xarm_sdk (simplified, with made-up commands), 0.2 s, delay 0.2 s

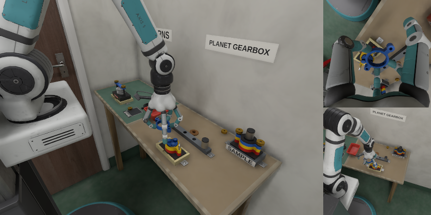R 427 -82 100, 0 1 -100, 98 -22 0, 52, tips 0 -34 137, 89 -29 145, 20 27 136, -20 27 136, -89 -29 145. Base. Camera 106 -549 511, 49 72 -50, 82 -57 -2
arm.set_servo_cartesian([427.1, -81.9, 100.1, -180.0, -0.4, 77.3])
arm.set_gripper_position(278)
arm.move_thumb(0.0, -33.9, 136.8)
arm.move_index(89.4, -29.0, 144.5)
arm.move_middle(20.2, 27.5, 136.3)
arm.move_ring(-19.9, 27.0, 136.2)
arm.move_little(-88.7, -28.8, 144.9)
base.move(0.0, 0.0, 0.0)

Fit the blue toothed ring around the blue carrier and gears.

arm.set_servo_cartesian([429.2, -139.0, 92.0, -179.8, -0.3, 78.2])
arm.set_gripper_position(196)
arm.move_thumb(0.0, -28.8, 134.7)
arm.move_index(89.4, -28.9, 144.4)
arm.move_middle(16.4, 23.8, 134.3)
arm.move_ring(-16.6, 23.3, 134.4)
arm.move_little(-88.8, -28.8, 144.8)
base.move(-0.2, 0.1, 0.0)
